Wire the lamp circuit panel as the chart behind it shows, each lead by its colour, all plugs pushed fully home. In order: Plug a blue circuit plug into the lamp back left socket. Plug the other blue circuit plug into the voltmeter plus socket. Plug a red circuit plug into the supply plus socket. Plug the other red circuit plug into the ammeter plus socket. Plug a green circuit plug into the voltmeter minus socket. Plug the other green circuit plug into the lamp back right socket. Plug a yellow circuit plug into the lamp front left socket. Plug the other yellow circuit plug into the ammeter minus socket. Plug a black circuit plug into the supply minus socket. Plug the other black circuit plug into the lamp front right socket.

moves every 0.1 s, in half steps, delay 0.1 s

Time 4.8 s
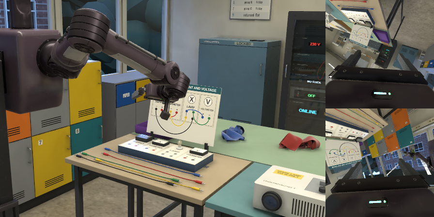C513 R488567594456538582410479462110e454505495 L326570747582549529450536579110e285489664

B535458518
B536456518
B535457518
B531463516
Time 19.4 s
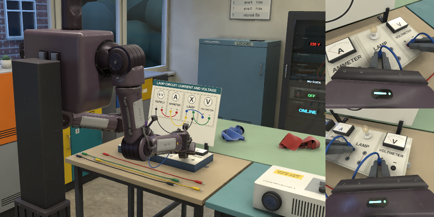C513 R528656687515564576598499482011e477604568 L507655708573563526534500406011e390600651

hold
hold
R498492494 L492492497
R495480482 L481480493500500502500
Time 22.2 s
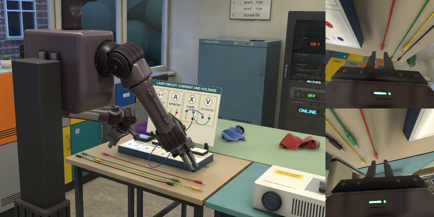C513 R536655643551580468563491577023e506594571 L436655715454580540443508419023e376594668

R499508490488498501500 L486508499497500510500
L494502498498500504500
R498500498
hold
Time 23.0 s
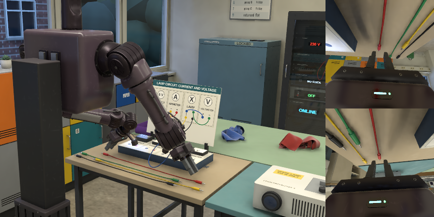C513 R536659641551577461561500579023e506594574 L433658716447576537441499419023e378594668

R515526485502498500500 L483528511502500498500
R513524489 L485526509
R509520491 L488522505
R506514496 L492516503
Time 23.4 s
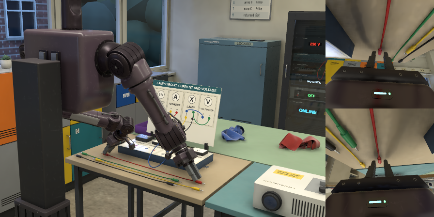C513 R540665638551578462559500581023e506594572 L430665719448577537441500419023e377594668

R502508498 L496510500
hold
hold
R498498498500500500477 L498498498500500500477
hold
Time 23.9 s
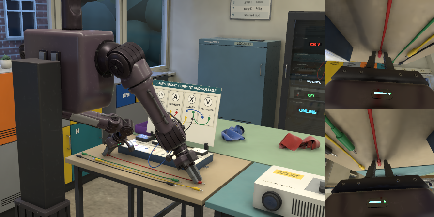C513 R540667637551578463559500581023e506594572 L429667719448577538441500419023e378594668

hold
hold
hold
hold
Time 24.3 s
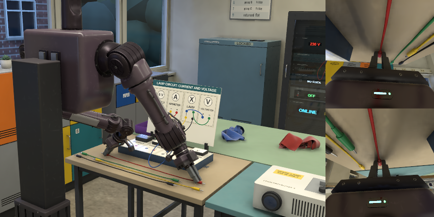C513 R540667637551578462559500581011e506594572 L429667719448577537441500419011e378594668

hold
hold
R491484489504500500500 L493484486500500496500
R480468477508500499500 L488468473501500492500
R469452466516500499500 L479454461505500484500
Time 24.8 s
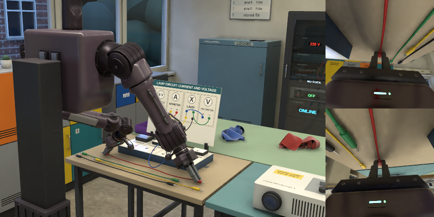C513 R539665636551578464559498581011e506594570 L428665717450578537441501419011e376594667

R461440461526500500500 L476440454508500473500
R452424470536500501500 L478424450509500463500
R443414490542500503500 L487414455509498457500
R440418529546498500500 L506418477513496455500
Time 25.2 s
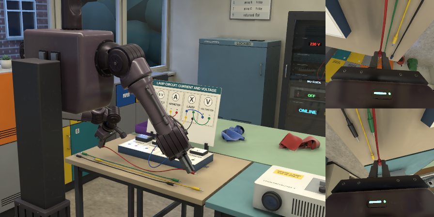C513 R530650630550585484559480578011e507592551 L424650707469585542444520420011e356594662

R441428567548496498500 L526428500519494456500
R447444594548496496500 L542444521521492456500
R450458606546496498500 L550458530521492454500
R452468610546496502500 L555468534519492454500
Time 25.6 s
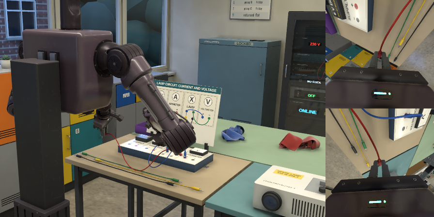C513 R517635645552584516556452568011e512588548 L431635708496584554459548422011e344590662

R452474610549496506500 L555474534514492453500
R454480610547496512500 L555478532510490451500e503508492
R456484608545498517500e486518547 L556484530504490450500e512524471
R456488606544500523500e463532539 L556490530500490450500e518536452
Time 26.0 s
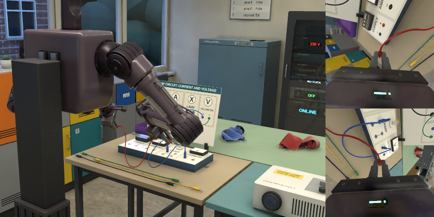C513 R507630670546576545559435549011e519585561 L444630716521576562486565425011e343587665

R460492603540500527500e448540532 L555492532494492452500e530542442
R463498597537502533500 L550500530488490453500
R465504589533504538500 L546506529482488453500
R468510581529508540500 L542512525479488457500
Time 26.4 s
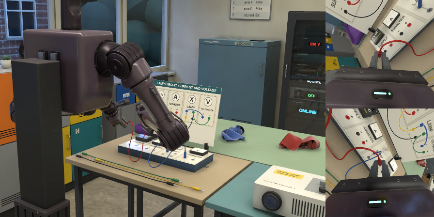C513 R499629693531569566574439529011e508593569 L456629724543567560516560421011e349596654

R471516572525510544500 L538518519475488460500
R477524560520510547500 L531524516469488462500
R479530546514510547500 L525528512467488466500
R484536533512512547500 L521532506466486469500
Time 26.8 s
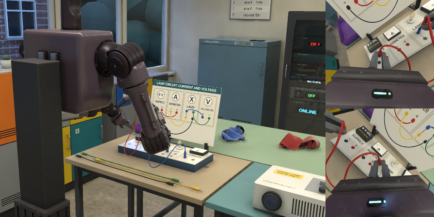C513 R493633709514564575592463514011e493600576 L464634729557564551539534414011e360602644

R488540521508512548500 L514536503466486473500
R491536511503510540500 L506534500470488478500
R494530504502508530500 L502530498477490484500
R496528500501506518500 L502526498487494491500
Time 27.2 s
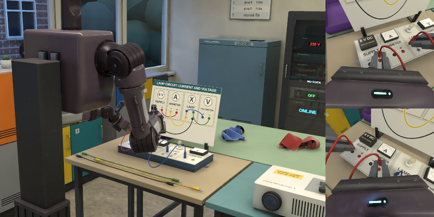C513 R491642713500563578600494504011e483602580 L467642730565563542551504414011e370604641

R496524498 L500522498496498498500
R498512498 L500514498
R500502498
hold
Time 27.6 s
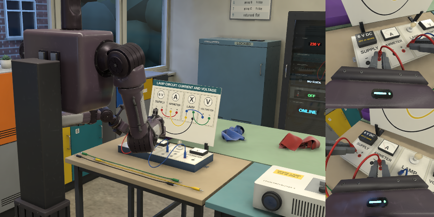C513 R490646714499563578600500502011e481602581 L467646730566563540553499415011e372604641

hold
hold
R500510496 L500510496
R502522496 L500520496
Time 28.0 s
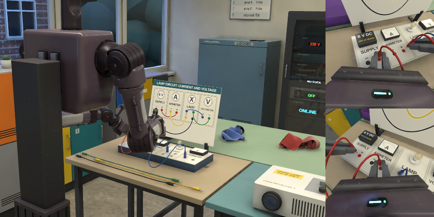C513 R490646714499563578600499502011e481602582 L467646730566563541553500415011e372604641

R502522496 L500522496
R500518496 L500520498
R500518496 L500518498
R500520496 L498520496
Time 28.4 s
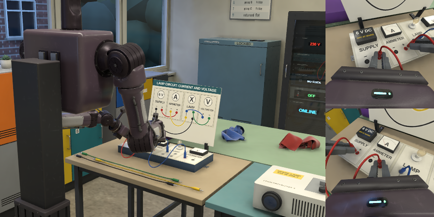C513 R490651713498563578600499502011e481602582 L467651730566563540552500415011e372604641

R500520496 L496522496
R500526496 L496528494
R500528494 L494526494
R501528490 L491532493
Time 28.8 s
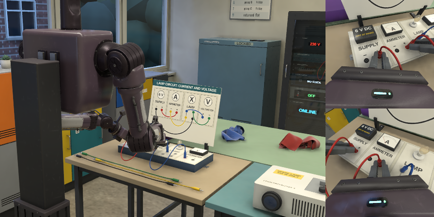C513 R490654713499561579600499502011e481602582 L467654730567561542553500415011e372604641

R501528492 L494534494
R500528494
R500526498 L498530496
R500520500 L500524498
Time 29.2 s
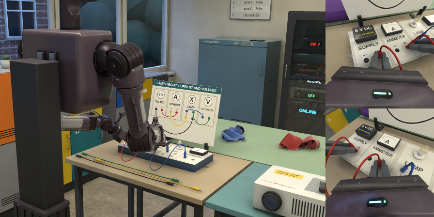C513 R490655713499560580600499502011e481602583 L467655730568560542553500415011e372604641

R500508498 L498510498
R500504498 L498506496
R500502498 L498504496
hold
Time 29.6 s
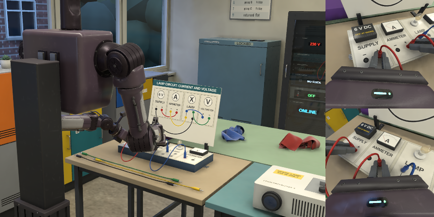C513 R490656713498562578600500502011e481602583 L467655730567562541553500415011e373604641

hold
R500498498500500500500 L500498498500500500500
hold
hold
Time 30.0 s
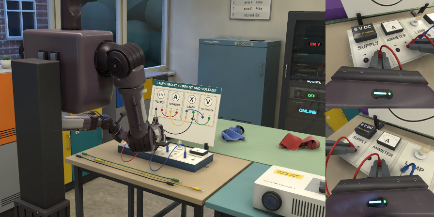C513 R490656713498562578600500503011e481602583 L467655730567562541553500415011e372604641

hold
R500498498500500500510 L500498498500500500510
R500498498500500500508 L500498498500500500508
hold
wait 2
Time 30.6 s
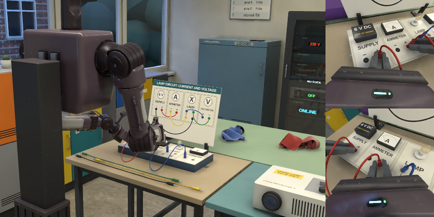C513 R490655714498562578600500503021e481602583 L467655730567563541553500415015e372604641

hold
R497494492 L496494494
R497480482500500498500 L485480487500500502500
R498472474497500492500 L479470484505502508500
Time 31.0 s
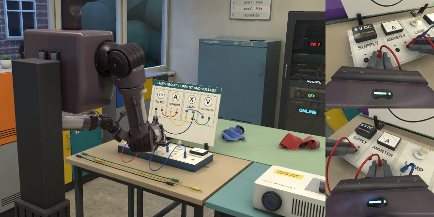C513 R490655713498562578600500503019e481602582 L467655730567563541553500415019e372604641

R500472474496496476500 L481470483515504517500
R500476478493494462500 L483476487524504524500
R504474478489494455500 L481476491531506532500
R506474473484492453500 L477474490531508538500
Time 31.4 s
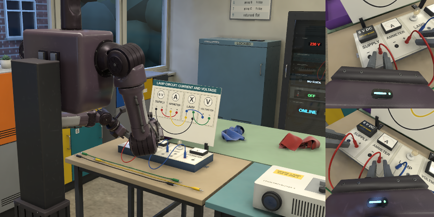C513 R490649707509565575597479506019e483603576 L462648726558566548549519415019e366604638

R508476467480490453500 L473474490527508540500
R509476463478490454500 L471476490523508540500
R513478461475490456500 L469476492521508543500
R517480457469490458500 L465478493517510545500
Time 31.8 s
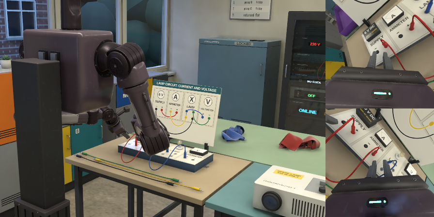C513 R492643700528569566583448519019e492600575 L456643725540571558532548419019e358601644

R523482454465490463500 L462482495512512547500
R526484450461490467500 L458484495508512548500
R530486444456490473500 L452486496502512548500
R531488435452490480500 L446490496496512548503
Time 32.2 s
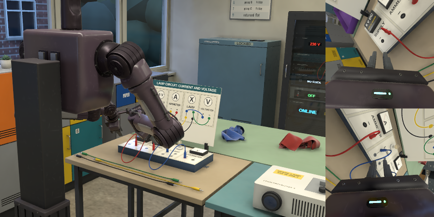C513 R497640690543576549564436542019e504594579 L447639724519577561504562421019e352596657

R535494427451490486500 L439494495492512549500
R538504419449492492500 L431502493486514547504
R537518409450496500500 L421514490480514548500
R533530405452500502500 L419530484479512546500
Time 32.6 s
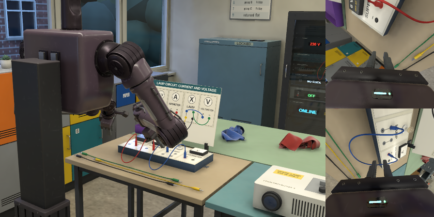C513 R505640673548585522555452569019e507593577 L432639723495584554474551418023e350593662

R527542408454502498500 L420542482482512548500
R522550416455504493500 L426548482484512547500
R515552431455504491500 L437548483484512547500
R510544443457504491500 L447544484483512543500
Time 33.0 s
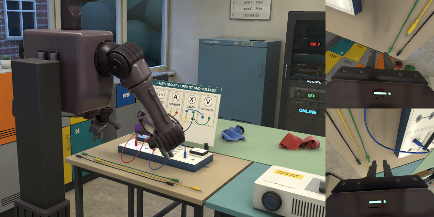C513 R510650654550586490555477580019e505595572 L415649719469585543452525416023e349593661

R505534456463504495500 L461536485485508535500
R502526468470502498500 L473526486488504527500
R500518478478502500500 L481514489489504519500
R501510486488502501500 L489508493493502511500
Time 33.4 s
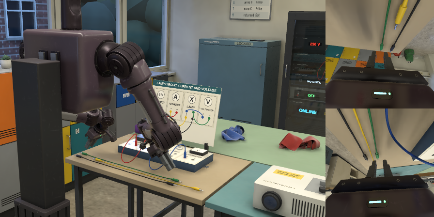C513 R511657646552579467556497583019e502596576 L407657717450579537443503418023e352593663

hold
R500500496 L500500498500500502500
hold
hold
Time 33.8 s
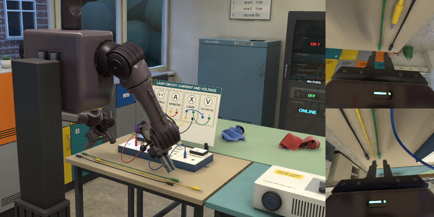C513 R512658644552578464557500582019e501596577 L407657716448578535443499418023e354593663

R506506496 L492508503500500498500
R511516491 L486518507
R515524489 L483524509502500498500
R515528489 L483528509
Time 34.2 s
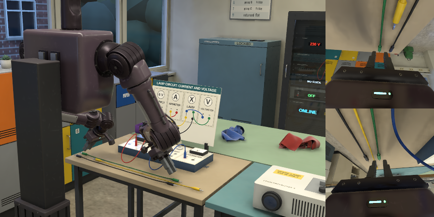C513 R513660643552578464557500582019e501596577 L405660718448578535443499418023e353593663

R513526489 L486526507
R509522491 L490520505
R504514494 L494514502
R502508496 L496510500
